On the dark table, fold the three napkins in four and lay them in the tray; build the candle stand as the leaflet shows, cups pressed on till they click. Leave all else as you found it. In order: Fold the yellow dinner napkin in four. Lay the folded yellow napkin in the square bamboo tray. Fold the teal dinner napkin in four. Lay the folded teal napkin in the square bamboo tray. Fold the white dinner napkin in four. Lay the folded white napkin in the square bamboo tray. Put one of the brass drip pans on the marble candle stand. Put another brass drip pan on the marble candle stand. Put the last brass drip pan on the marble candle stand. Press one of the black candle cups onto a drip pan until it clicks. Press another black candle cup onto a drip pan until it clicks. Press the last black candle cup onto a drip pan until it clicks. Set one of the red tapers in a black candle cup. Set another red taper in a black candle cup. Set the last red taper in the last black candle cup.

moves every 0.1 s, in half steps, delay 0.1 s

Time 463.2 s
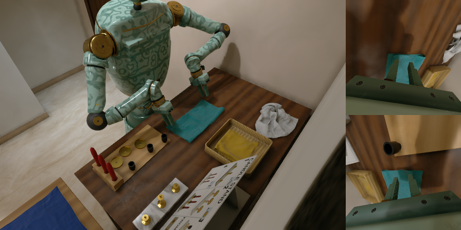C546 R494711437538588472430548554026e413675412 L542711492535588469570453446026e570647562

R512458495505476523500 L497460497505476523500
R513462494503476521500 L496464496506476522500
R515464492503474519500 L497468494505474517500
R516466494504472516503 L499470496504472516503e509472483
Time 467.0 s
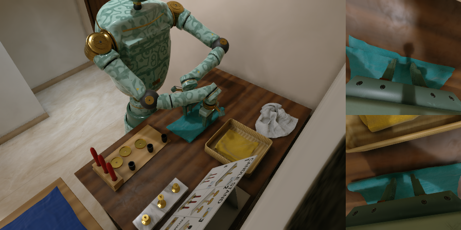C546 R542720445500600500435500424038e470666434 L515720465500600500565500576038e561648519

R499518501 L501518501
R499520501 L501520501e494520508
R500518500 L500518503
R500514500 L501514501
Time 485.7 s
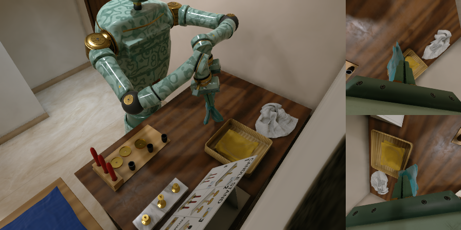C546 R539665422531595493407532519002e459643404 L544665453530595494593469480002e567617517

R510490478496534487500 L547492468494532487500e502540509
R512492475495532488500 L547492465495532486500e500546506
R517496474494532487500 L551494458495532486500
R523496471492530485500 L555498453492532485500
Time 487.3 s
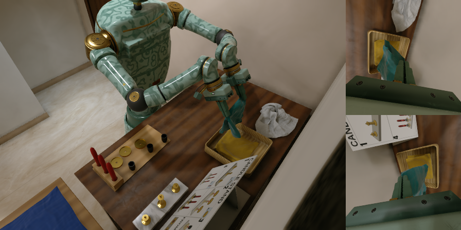C546 R553662404542582462439557556002e464642407 L574663428541583462561444444003e565637517

R499498501500502500500
L497498500
hold
L499498501
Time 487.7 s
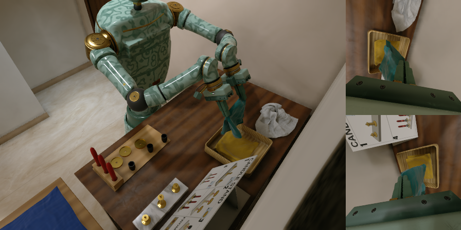C546 R553662404542582461440557556002e464642407 L573663428541583462561444444003e565637517

hold
hold
hold
hold
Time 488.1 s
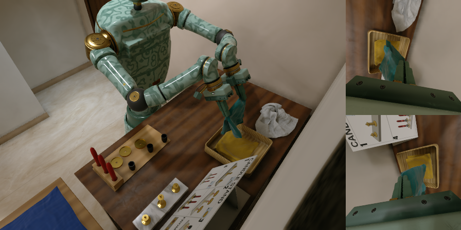C546 R553662404542582461440557556002e464642407 L573663428541583462561444444003e565637517

hold
hold
hold
hold
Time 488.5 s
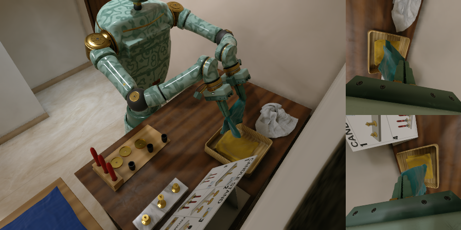C546 R553662404542582461440557556002e464642407 L573663428541583462561444444003e565637517

hold
hold
hold
R506500495497500497500 L503500494497500497500
R510502488495500494500 L510500488495500494500
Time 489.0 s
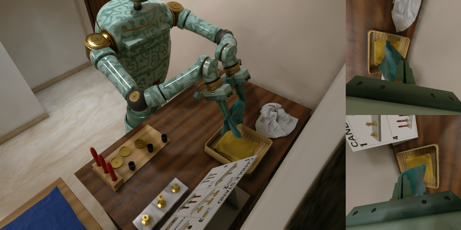C546 R553662404542582462440557556002e464642407 L573663428541583462561444444003e565637517

R518504478491500490500 L518504478491500490500
R526506469488500487500 L527506470487500485500
R530508462485500484500 L531510463487500482500
R532512460485500484500 L533512462487500482500
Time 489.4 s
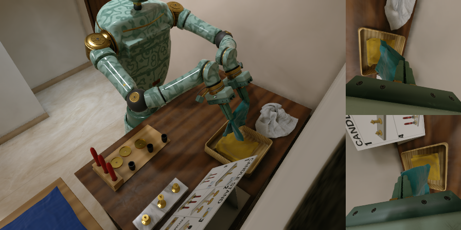C546 R557663399547577457444564552002e463643407 L577664423547577457557436448003e564639516

R533514462485500484500 L531514463485500484500
R531516463487500485500 L533516465487500485500
R531520466488500487500 L534520466488500487500
R531522466489500488500 L533520468489500488500
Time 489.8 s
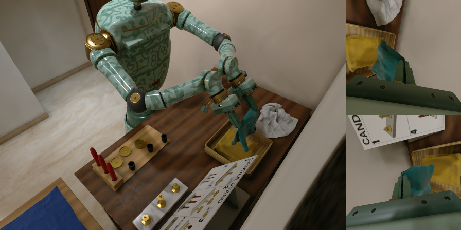C546 R564667391555566449451575545002e463645408 L585667414555567450549426455003e561641514

R531522466491500490500 L533522468491500490500
R531524466492500491500 L533524468491500490500
R530524467495500491500 L533524470492500491500
R530528470496500493500 L531528472495500494500
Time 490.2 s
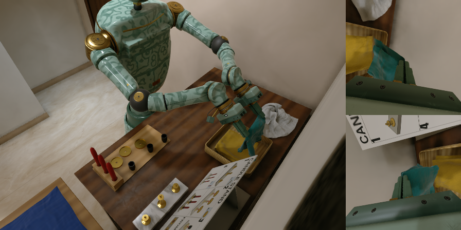C546 R571672383560558445457581539002e466645410 L592672407560559446543419460003e558642509

R527532473495502494500 L530532473496500496500
R522536477 L524536478496500496500
R506540495497500497500 L507538496
R487540512499500499500 L488540514
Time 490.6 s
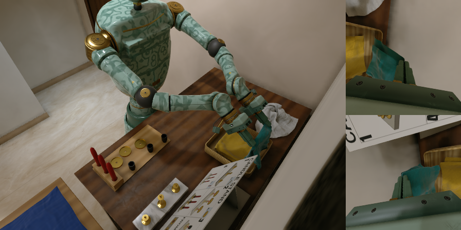C546 R578679377562554443460584537002e472645416 L598680401562555443540416463003e553643503

R474538521501500501500 L475538523501500501500
R471534524504500504500 L472534526503500503500
R470532527507500507500 L470532527507500507500
R467532530511500512500 L469532531511500512500
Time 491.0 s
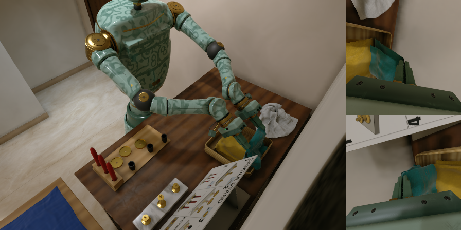C546 R574687381561555444459583538002e467651415 L594688404561556444541417462003e553648507

R467530530513500515500 L467530530513500515500e508504515
R467528530513500515500 L467530530515500516500
R467530530513500515500 L469530528513500515500
R469534528513500515500 L469534528513500515500
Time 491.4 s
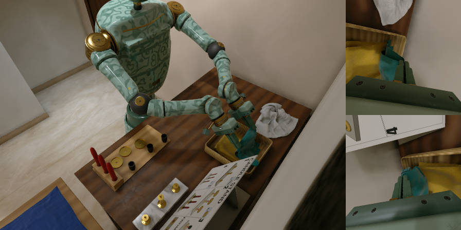C546 R567694387555566449451575545002e464654414 L587695411555566449549425455003e555650511

R472534526512500513500 L470534527513500515500
R470534527512500513500 L470534527513500515500
R472534526512500513500 L470534527512500513500
R473536527513500515500e496504501 L470536527512500513500
